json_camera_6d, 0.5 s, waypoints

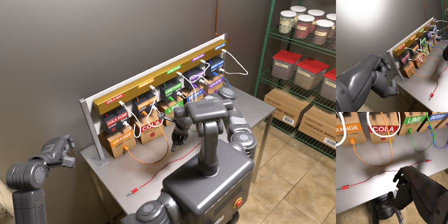R 24 179 1202, -22 95 23, 10 -22 97, 18, tips 17 24 106, 17 70 107, 7 44 75, -10 40 66, -22 39 60. L -322 143 867, 24 39 89, 18 88 -43, 18, tips 17 -24 106, 17 -70 108, 6 -44 74, -10 -40 66, -21 -39 60. Base. Camera 1103, -6 -76 -64
{"right": {"position": [0.024, 0.179, 1.202], "rotation": [-0.970, -0.240, 0.051, 0.104, -0.215, 0.971], "gripper": 0.018, "thumb": [0.017, 0.024, 0.106], "index": [0.017, 0.070, 0.107], "middle": [0.007, 0.044, 0.075], "ring": [-0.010, 0.040, 0.066], "little": [-0.022, 0.039, 0.060]}, "left": {"position": [-0.322, 0.143, 0.867], "rotation": [0.955, -0.262, -0.142, 0.179, 0.884, -0.431], "gripper": 0.018, "thumb": [0.017, -0.024, 0.106], "index": [0.017, -0.070, 0.108], "middle": [0.006, -0.044, 0.074], "ring": [-0.010, -0.040, 0.066], "little": [-0.021, -0.039, 0.060]}, "base": [0.000, 0.000, 0.000]}

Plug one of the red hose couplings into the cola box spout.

{"right": {"position": [-0.089, 0.274, 1.191], "rotation": [-0.908, 0.062, -0.415, -0.397, -0.446, 0.802], "gripper": 0.019, "thumb": [0.017, 0.024, 0.106], "index": [0.017, 0.070, 0.108], "middle": [0.007, 0.044, 0.074], "ring": [-0.010, 0.040, 0.066], "little": [-0.021, 0.039, 0.060]}, "left": {"position": [-0.322, 0.143, 0.867], "rotation": [0.954, -0.263, -0.142, 0.179, 0.884, -0.432], "gripper": 0.018, "thumb": [0.017, -0.024, 0.107], "index": [0.016, -0.070, 0.108], "middle": [0.006, -0.044, 0.074], "ring": [-0.010, -0.040, 0.066], "little": [-0.021, -0.039, 0.060]}, "base": [0.000, 0.000, 0.000]}
